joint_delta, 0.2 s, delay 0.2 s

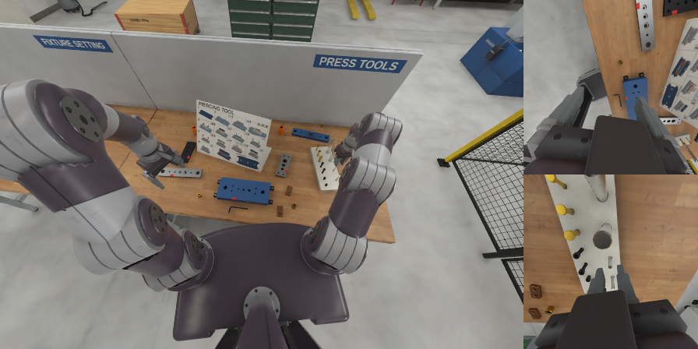R joints 32 59 17 63 0 41 -34, 487 -455 105, -1 0 -100, 4 -100 0, 24. L joints 20 9 10 120 0 40 35, 359 295 314, 1 1 -100, 82 -58 0, 94. Torso joints 853. Base. Camera 11 -8 863, 50 -4 -86, -9 -100 0

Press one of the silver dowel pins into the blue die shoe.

R498515496485501498501500 L500501500499499501501500 B500500500
